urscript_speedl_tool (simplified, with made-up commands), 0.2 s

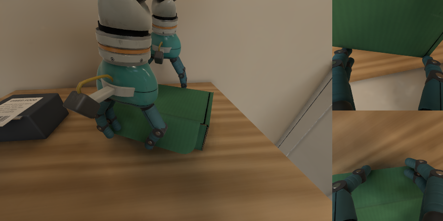R -70 183 177, -14 99 5, -93 -14 34, 64, tips 0 -41 145, 12 40 147, -12 40 146. L -14 161 393, -6 97 24, -98 -11 17, 126, tips 0 77 144, 12 -74 147, -12 -74 147. Base. Head 12 35. Camera 241, 0 57 82, 100 0 0

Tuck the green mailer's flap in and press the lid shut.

right: speedl(in_tool([0.003, -0.006, 0.028, -0.50, 0.00, 0.04]), a=5)
right: rq_move(125)
right: set_thumb([0.000, 0.000, 0.000])
right: set_index([0.000, 0.000, 0.000])
right: set_middle([0.000, 0.000, 0.000])
left: speedl(in_tool([0.000, 0.000, 0.000, 0.00, 0.00, 0.00]), a=5)
left: rq_move(0)
left: set_thumb([0.000, -0.005, 0.000])
left: set_index([0.000, 0.000, 0.000])
left: set_middle([0.000, 0.000, 0.000])
set_base([0.000, 0.000, 0.00])
set_head([0.00, 0.00])
